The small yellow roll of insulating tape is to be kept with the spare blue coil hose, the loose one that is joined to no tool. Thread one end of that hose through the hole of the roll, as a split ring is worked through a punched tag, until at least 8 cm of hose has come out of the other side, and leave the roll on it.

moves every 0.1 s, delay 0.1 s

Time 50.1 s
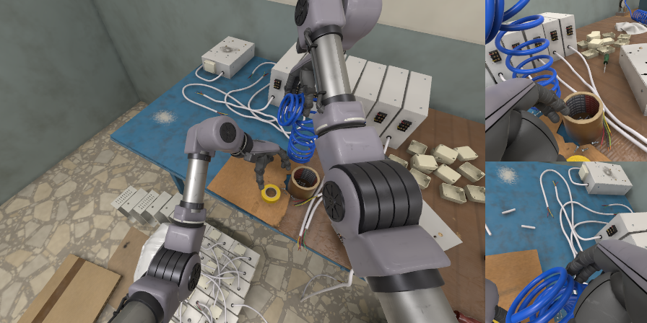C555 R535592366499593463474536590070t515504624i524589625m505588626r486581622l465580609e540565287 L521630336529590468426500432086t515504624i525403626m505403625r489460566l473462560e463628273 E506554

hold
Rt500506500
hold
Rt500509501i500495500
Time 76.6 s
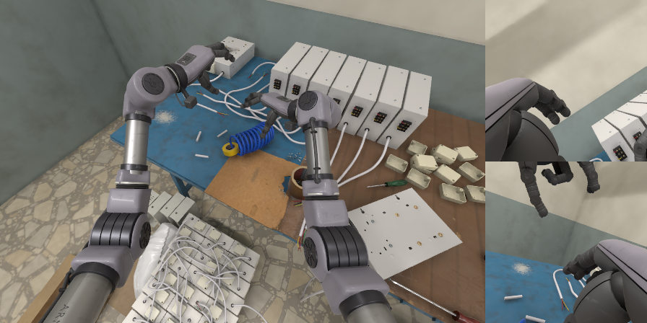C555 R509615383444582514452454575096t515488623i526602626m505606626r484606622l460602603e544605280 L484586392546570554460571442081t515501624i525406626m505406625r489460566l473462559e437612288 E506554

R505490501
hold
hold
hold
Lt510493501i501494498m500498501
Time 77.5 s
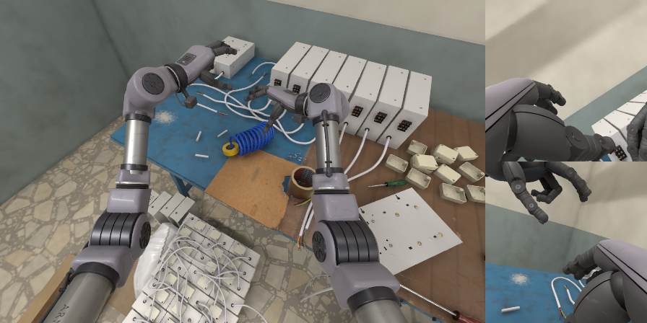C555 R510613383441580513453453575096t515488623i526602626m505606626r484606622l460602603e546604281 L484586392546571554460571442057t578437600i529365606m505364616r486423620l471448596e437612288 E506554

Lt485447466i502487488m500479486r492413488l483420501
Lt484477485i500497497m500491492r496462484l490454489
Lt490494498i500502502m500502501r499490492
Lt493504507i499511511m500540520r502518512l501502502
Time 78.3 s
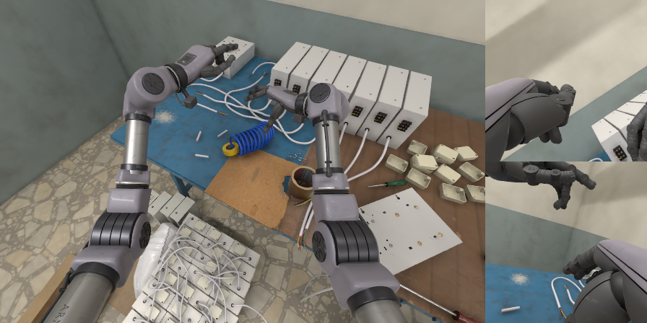C555 R510613383441580513453453575096t515488623i526602626m505606626r484606622l460602603e546604281 L484586392546571554460571442000t539417593i527381617m505461576r489463579l473462578e437612288 E506554

Lt491506501i499510504
Lt496503501m500500493
L500500499t498502500m500499495r500499497l500500495
L501505493499503502500t499501501i500501501l500499495
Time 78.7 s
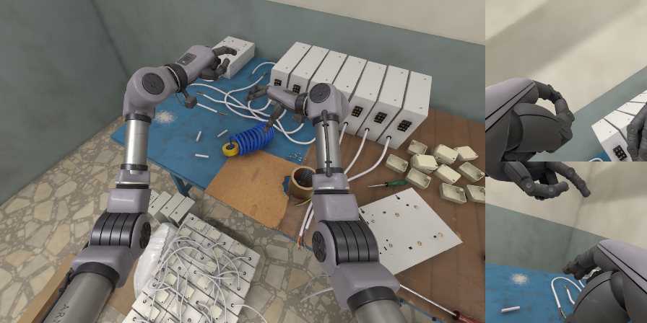C555 R510613383441580513453453575096t515488623i526602626m505606626r484606622l460602603e546604281 L484586392546571554460571442000t533421594i526390621m505461565r489463560l473465558e437612288 E506554

L501511483498506503500
L503518472496509506500r500500499
L505523463495512508500
L507527459495513509500
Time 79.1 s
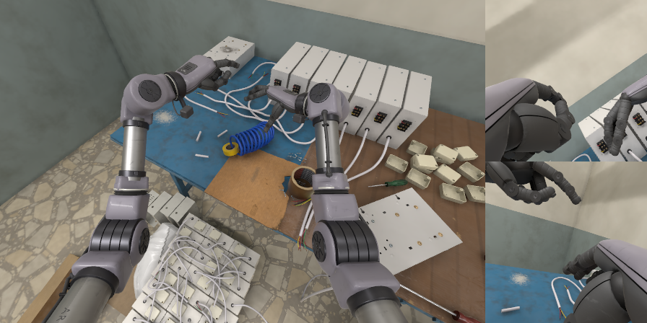C555 R510613383441580513453453575096t515488623i526602626m505606626r484606622l460602603e546604281 L485593382546576545448565444000t533422594i526390621m505460564r489462559l473464554e435617285 E506554

L508529457495514510500
L510529457495514510500
L511528457496514511500
L512529459497514511500
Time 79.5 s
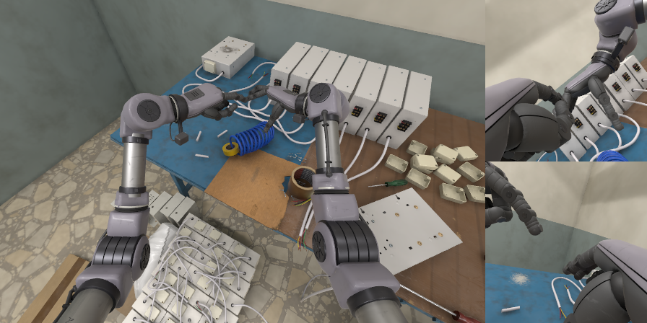C555 R510613383441580513453453575096t515488623i526602626m505606626r484606622l460602603e546604281 L489605364542585532430553452000t533422594i526390621m505460564r489462558l473464554e435625279 E506554

L514530459497515511500
L516531461496515511500
L519532463496515512500
L523534467496514512500
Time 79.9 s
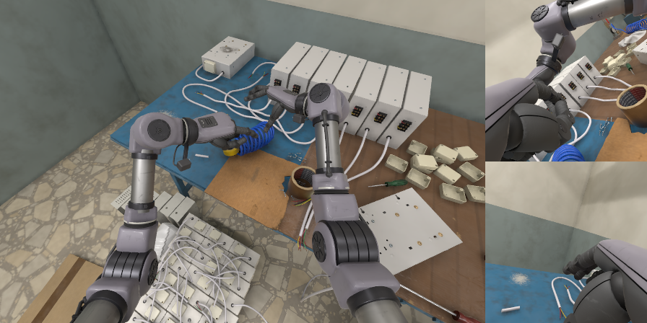C555 R510613383441580513453453575096t515488623i526602626m505606626r484606622l460602603e546604281 L496620345531593520413536468000t533422594i526390621m505460564r489462558l473464554e440632273 E506554

L527535471496513512500
L532536478495512511500
L535536485495510511500
R500500501 L532540493496507508500
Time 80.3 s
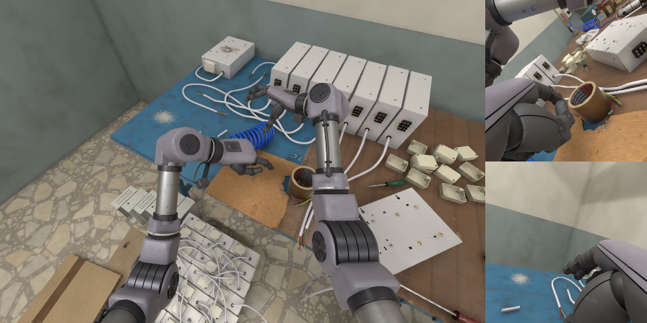C555 R510613383441580513453453575096t515488623i526602626m505606626r484606622l460602603e546604281 L509635337519598510404520480000t533422594i526390621m505460564r489462558l473464554e454635268 E506554

L525543500497504504500
L517544503
L512539503
L508530502
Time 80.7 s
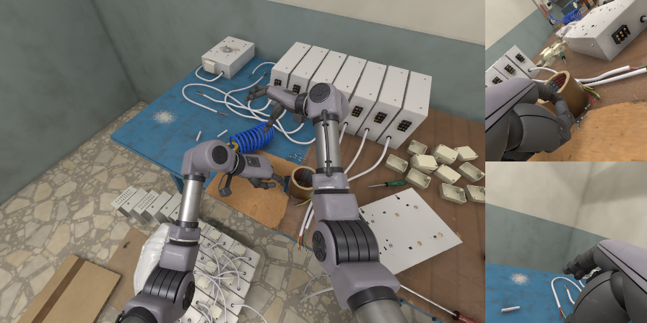C555 R510613383441580513453453575096t515488623i526602626m505606626r484606622l460602603e546603281 L515650337517598507403518482000t533422594i526390621m505460564r489462558l473464554e459637264 E506554

L505520501
L503511501
hold
hold
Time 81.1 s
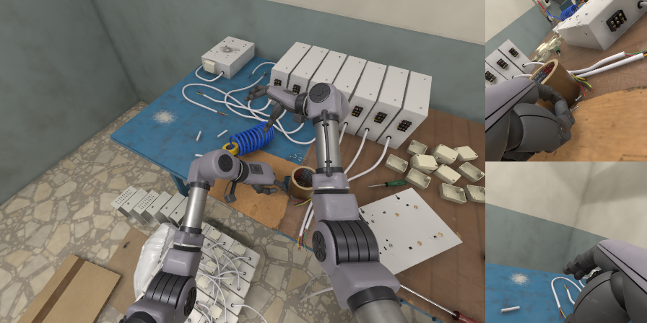C555 R510613383441580513453453575096t515488623i526602626m505606626r484606622l460602603e546603281 L517656338517598507403518482000t533422594i526390621m505460564r489462558l473464554e460638263 E506554

L499500500500500501500
hold
L500499500
hold
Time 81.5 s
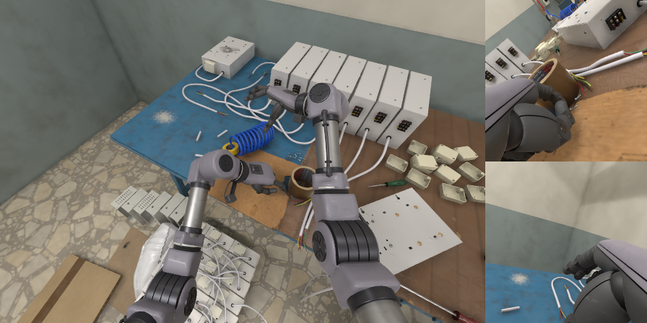C555 R510613383441580513453453575096t515488623i526602626m505606626r484606622l460602603e546603281 L517656338516598507403517482000t533422594i526390621m505460564r489462558l473464554e460638263 E506554

hold
L505504501
L510508501
L509511501
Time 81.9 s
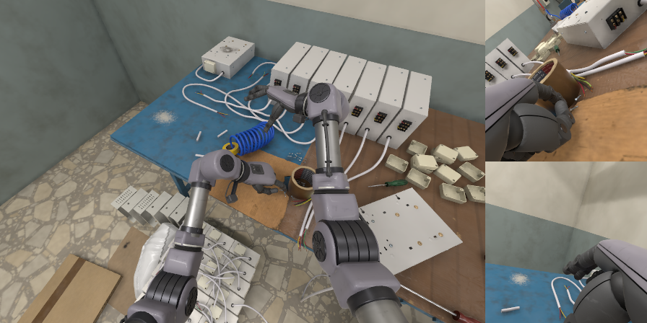C555 R510613383441580513453453575096t515488623i526602626m505606626r484606622l460602603e546603281 L519657338516598507403517482000t533422594i526390621m505460564r489462558l473464554e461638263 E506554

L505511500
L501508500
hold
L499500500
